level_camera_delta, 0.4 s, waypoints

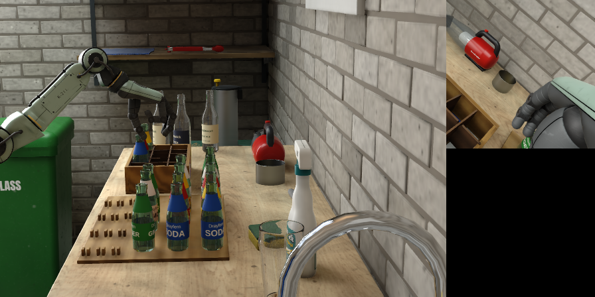R -200 376 1924, 16 99 4, 96 -16 22, 41, tips 19 26 148, 31 86 150, 8 86 150, -13 49 79. Base. Camera 1466, 0 22 98, 100 1 0

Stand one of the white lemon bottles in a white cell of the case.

R565494370500508498501t500500500i500500499m500500500r500500499 B500500500
